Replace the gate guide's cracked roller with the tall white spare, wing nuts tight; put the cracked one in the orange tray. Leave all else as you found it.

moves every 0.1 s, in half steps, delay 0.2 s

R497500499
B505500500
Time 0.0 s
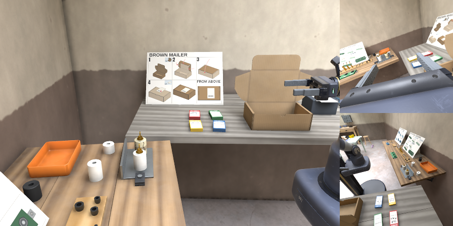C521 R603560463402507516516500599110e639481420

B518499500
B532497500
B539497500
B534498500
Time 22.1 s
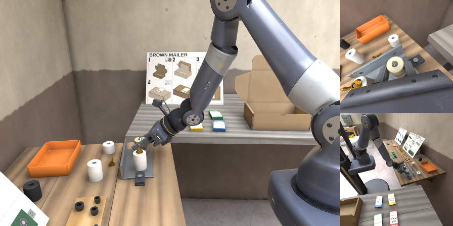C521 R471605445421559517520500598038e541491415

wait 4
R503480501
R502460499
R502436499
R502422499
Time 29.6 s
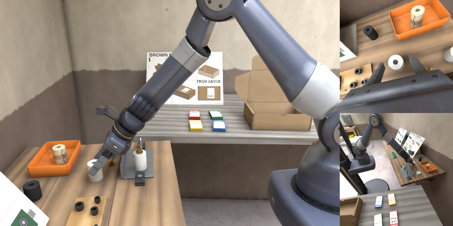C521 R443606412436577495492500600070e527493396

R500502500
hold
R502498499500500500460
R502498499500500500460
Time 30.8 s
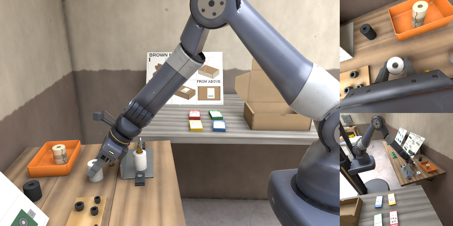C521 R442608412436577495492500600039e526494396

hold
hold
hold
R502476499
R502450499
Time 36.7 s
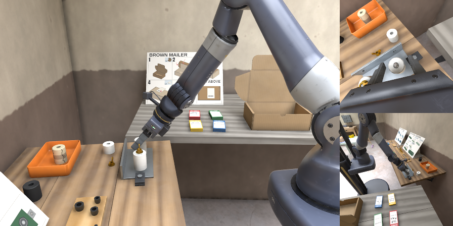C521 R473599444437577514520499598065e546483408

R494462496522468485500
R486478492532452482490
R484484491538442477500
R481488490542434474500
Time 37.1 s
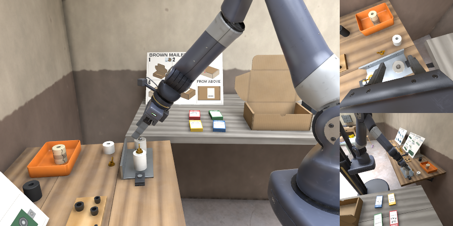C521 R471590443442580512497483598061e550478403

R480494486541428472500
R480500486539424473500
R477502485539422473500
R479502484535420474500
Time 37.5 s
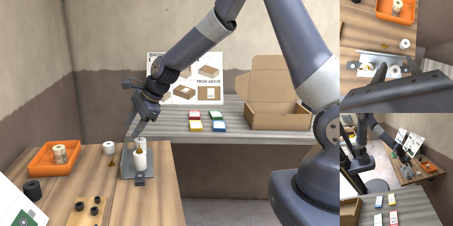C521 R467588441453588510443462573055e546479401

R479502484531420476500
R479502484530420476500
R477500483527416475500
R479500484523414476500
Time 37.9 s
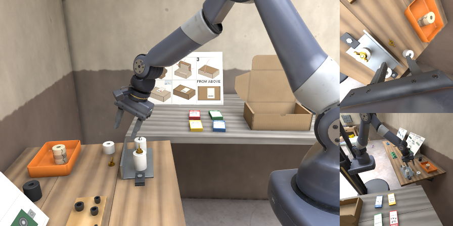C521 R462589438466594508408465516055e541483400

R479500484520416478500
R479500484518416479500
R479500482513414478500
R479502484511412479500
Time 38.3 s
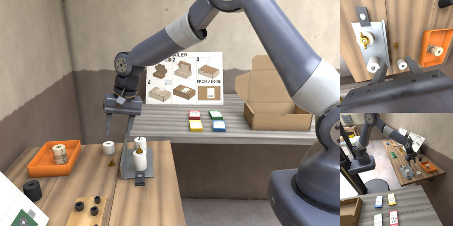C521 R457589434479598505414484452055e534488400

R480506486508410480500
R485520488506414483500
R493542492503424484500
R500548496500438487500
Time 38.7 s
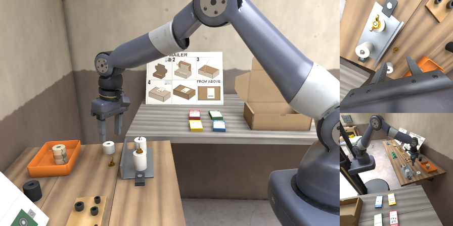C521 R452592431493600502461499408055e526496400

R502540499499458492500
R503522501500476496500
hold
R502498499
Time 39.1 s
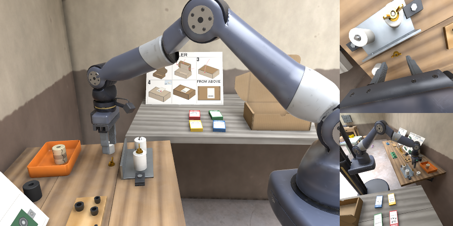C521 R452600431500600500494500400055e522503401

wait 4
R504498500
hold
hold
hold
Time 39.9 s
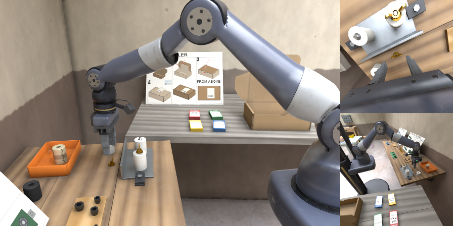C521 R452600431500600500494500400055e522503401

R502520499500498500500
R502540499
R502546499498498501500
R500540500
R503532501
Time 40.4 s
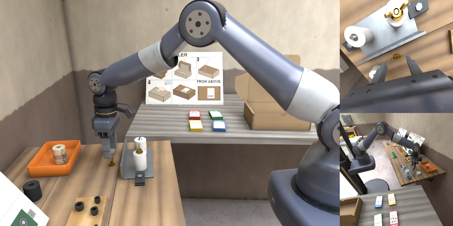C521 R452606431500600500495500400055e520506402

R502524499
R502512499
hold
hold
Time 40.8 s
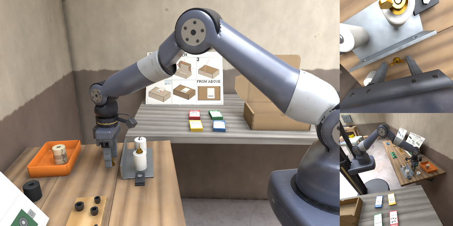C521 R452613431500600499496499400055e518509403

R502498499501500502460
R502498499501500502460
R502498499500498500460
R503498501500500500460
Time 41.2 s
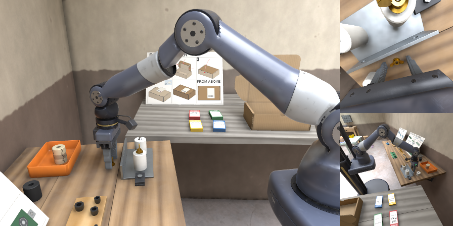C521 R452613431499600500496500400050e519508403

R503498501500500500462
hold
hold
hold
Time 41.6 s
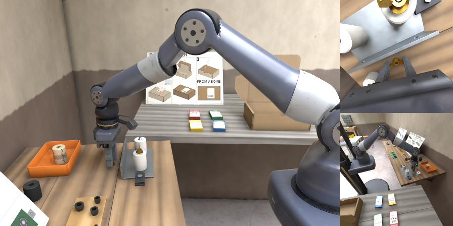C521 R452613431500600500496500400037e519509403

R502476499
R502450499
R502424499
R502410499500498500500
R507408502500484500500
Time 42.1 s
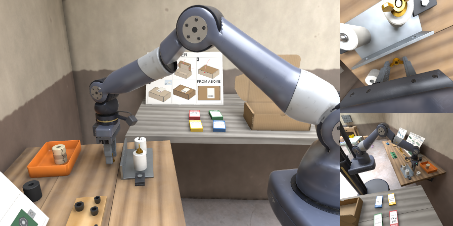C521 R452604431499600500496500400037e521504402

R515418505500468500500
R521450511502444499500
R527484516502424499500
R530500517500414500500
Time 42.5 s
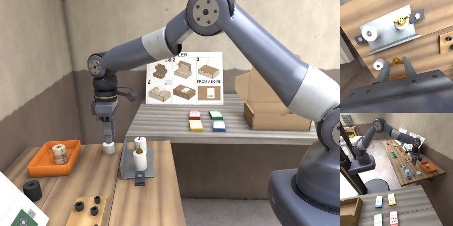C521 R455587432500600500520500402037e526496400

R532500518500412500500
R532500516500412500500
R532500516501414502500
R530500517501414502500
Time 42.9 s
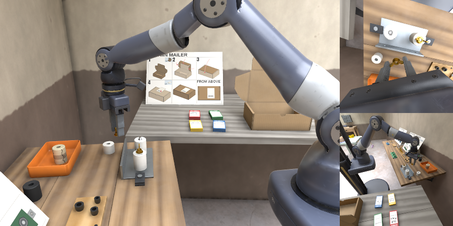C521 R460588436500600500570500429037e530493402

R532500516503414501500
R530502517503414501500
R530500519500412500500
R530500517500412500500
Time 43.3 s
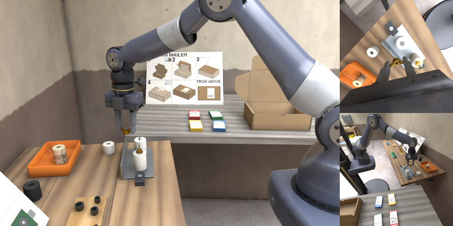C521 R467588439500600500599500485037e534490403

R530500517503414501500
R528504513503424501500
R523508511500440500500
R513514506500464500500
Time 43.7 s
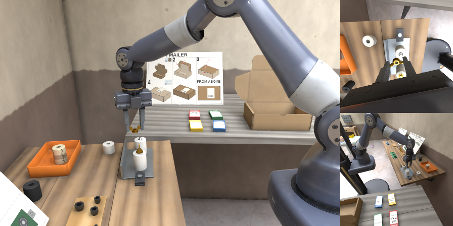C521 R474589443500600500585500553037e537488405

R505520502500486500500
R502514499
hold
hold
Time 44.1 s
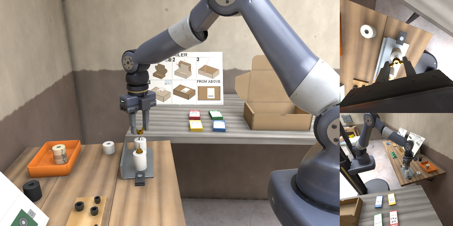C521 R475592444500600500575500567037e536489406

R500506500
R499512503
R499514503
R500510500
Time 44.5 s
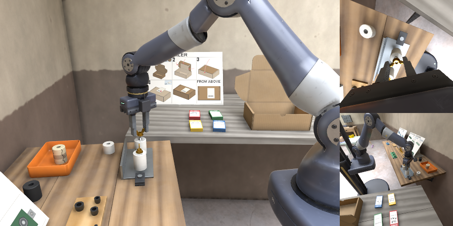C521 R475593444500600500575500566037e536490406

R502506499500498500500
R502504499
hold
hold
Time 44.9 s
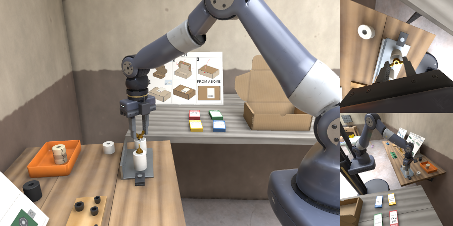C521 R475595444500600500574500567037e535490407

R502502499500524500500
R502500499500550500500
R502500499500574500500
R504500499499592498500
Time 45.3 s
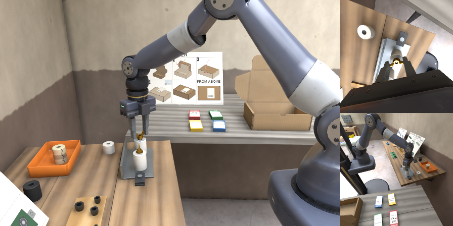C521 R475595445500600500585500553037e535490407

R504500499497600499500
R504500499498600501500
R504500499499602498500
R504500499499602498500
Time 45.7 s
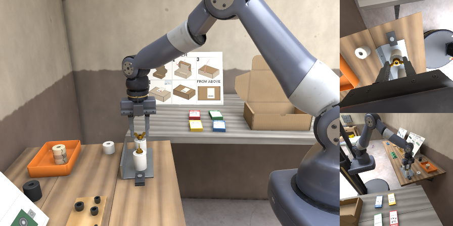C521 R475595445500600500600500493037e536490407

R504500499499602498500
R504500499497600499500
R504500499497602499500
R504500499497602499500
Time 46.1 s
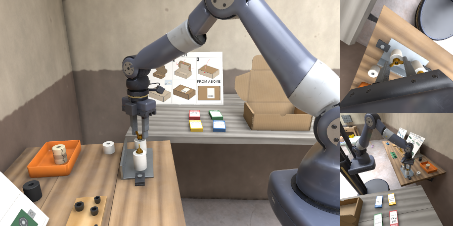C521 R475595444499600500561501420037e536490406

R502500499497602499500
R501500497497602499500
R501500497497602499500
R501500497497602499500
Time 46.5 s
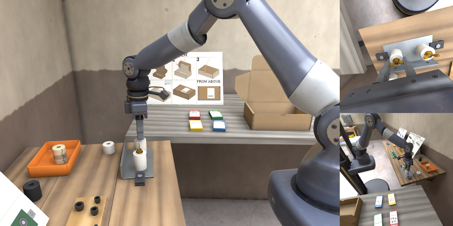C521 R475595444500600501489501401037e536490406

R502500499498602501500
R502500499498602501500
R502500499498602501500
R502500499498602501500
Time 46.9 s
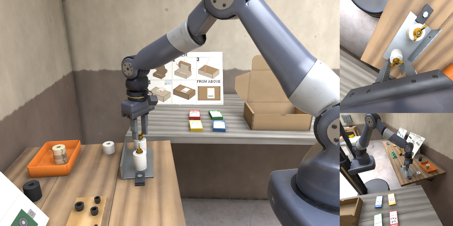C521 R475595444501600501423501436037e535490406

R502500499499602503500
R502500499499598503500
R502500499498582501500
R502500499498560501500
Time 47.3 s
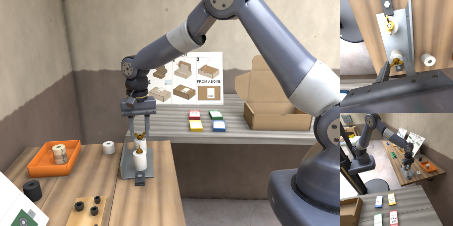C521 R475595444500600501400500497037e535490406

R502496499500534500500
R502494499
R502492499
hold
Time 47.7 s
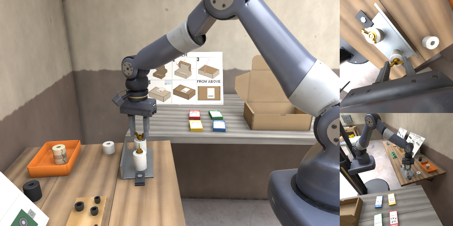C521 R475595444500600500406500534037e535490406

hold
R502492499500500500513
hold
hold
hold
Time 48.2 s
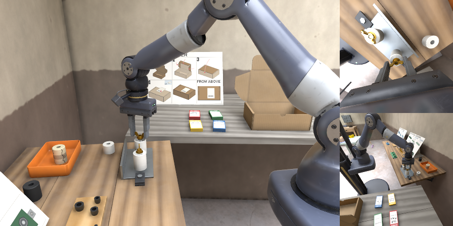C521 R475594444500600500406500535048e536490406

R505500507
R510500522
R504498528
R488498526
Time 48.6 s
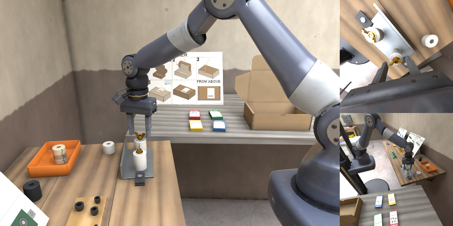C521 R476594447500600500406500535050e536490407

R482498503
R486500469
R482500451
R470500454
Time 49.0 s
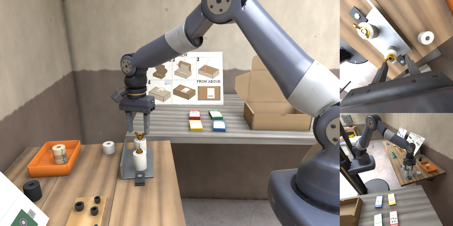C521 R473594447500600500406500534050e534492408

R459498475
R456498503
R469498531
R488500549
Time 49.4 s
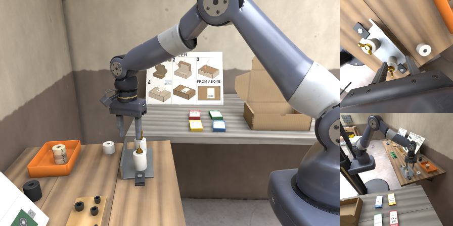C521 R464594442501600500406501534050e530495406

R511500553
R532498546501500502500
R544498526
R547500500
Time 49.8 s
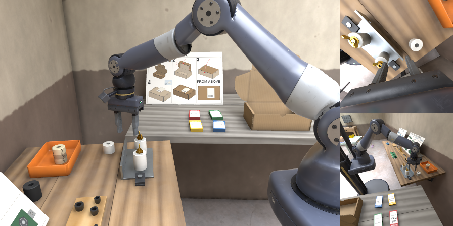C521 R466595452500600500406500535050e530498411

R537500473
R521500452
R496498444
R475498450
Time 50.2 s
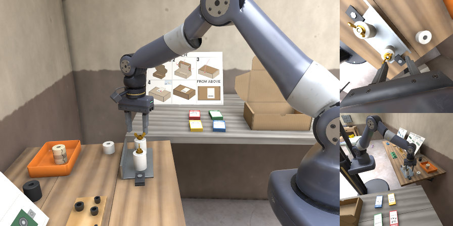C521 R473595448500600500406500535050e534492408

R460498468
R456500495
R464500524
R481498546
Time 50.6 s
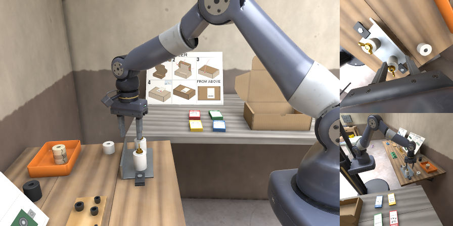C521 R466595441500600500406500535051e530494405

R503498554
R527500550
R542500533
R548498508
